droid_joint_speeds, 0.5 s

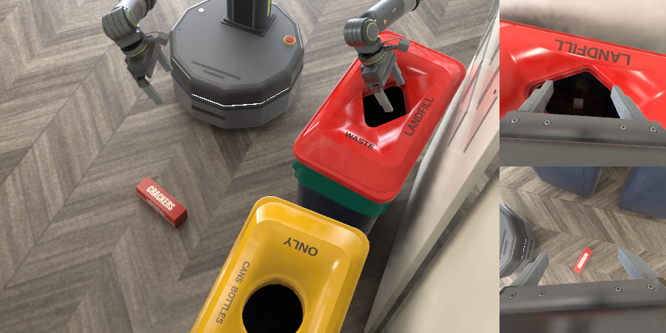R joints 65 -10 59 30 -112 108, 619 69 687, -8 41 -91, 96 29 5, 110. L joints 3 81 108 46 -105 101, 393 633 685, 1 59 -80, 100 -2 0, 91. Torso joints 387. Camera 1461 661 1867, -50 -20 -84, -40 91 2

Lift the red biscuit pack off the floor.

[-0.45, 0.14, 0.20, 0.12, 0.29, 0.04, 0.09, 0.53, -0.11, -0.05, 0.08, -0.07, -0.12, 0.09, 0.000]
